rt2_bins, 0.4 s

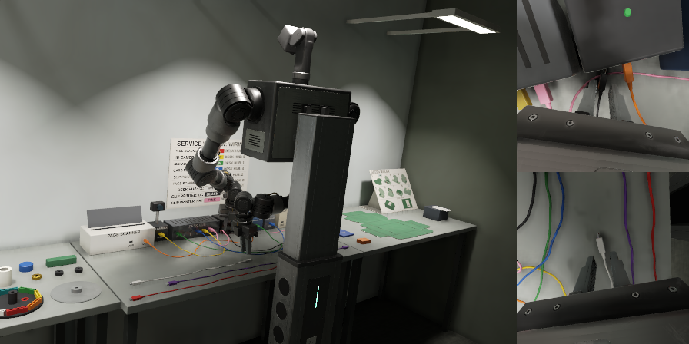R 189 68 815, 1 -18 -98, -100 -6 0, 24. L 504 -33 801, 28 -11 -95, -37 -93 0, 21. Base. Camera -1192 1019 1436, 81 -57 -17, -56 -82 10

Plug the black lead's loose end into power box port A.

0 128 128 128 128 128 128 200 129 128 116 128 128 128 207 128 128 128
